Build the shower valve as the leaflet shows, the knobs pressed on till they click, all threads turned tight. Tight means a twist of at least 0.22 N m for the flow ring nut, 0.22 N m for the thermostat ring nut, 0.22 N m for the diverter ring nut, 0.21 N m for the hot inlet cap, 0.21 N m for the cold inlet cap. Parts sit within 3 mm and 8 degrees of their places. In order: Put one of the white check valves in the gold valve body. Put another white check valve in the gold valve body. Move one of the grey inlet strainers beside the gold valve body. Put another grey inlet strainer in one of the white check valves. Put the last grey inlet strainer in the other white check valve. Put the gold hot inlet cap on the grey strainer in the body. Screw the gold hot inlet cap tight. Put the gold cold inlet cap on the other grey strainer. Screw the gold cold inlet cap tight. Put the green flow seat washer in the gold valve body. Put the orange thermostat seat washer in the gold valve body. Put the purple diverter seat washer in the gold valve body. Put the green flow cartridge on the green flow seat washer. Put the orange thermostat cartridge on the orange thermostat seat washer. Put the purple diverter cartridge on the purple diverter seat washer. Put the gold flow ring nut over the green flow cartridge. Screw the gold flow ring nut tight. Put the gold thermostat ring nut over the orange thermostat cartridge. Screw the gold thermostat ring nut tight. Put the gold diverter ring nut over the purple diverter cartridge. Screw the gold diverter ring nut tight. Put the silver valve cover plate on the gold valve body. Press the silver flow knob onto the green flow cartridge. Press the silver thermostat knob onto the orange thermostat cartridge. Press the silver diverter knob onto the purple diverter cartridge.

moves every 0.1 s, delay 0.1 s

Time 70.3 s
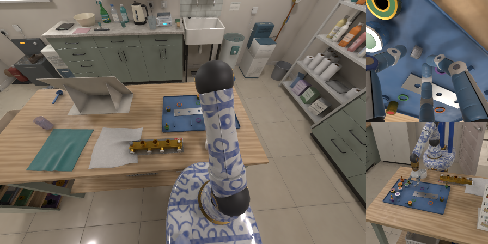C554 R542668384500600500401500485024t500456647i507503647m492504647e522554324 E496554

R500496500500508497500
R500498500501514496500
R500497501502521494500e480504497
R500497502503528492500
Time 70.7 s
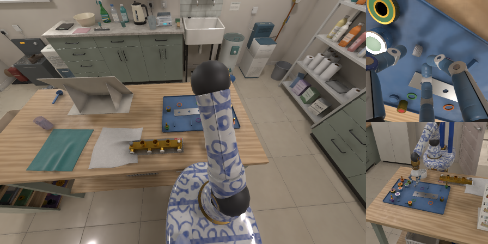C554 R542666384505600501400505502024t500456647i507503647m492504647e520554323 E496554

R500498503504534490500
R501498504506536489500
R501499505508535489500e464517497
R501500505510535490500e464520497
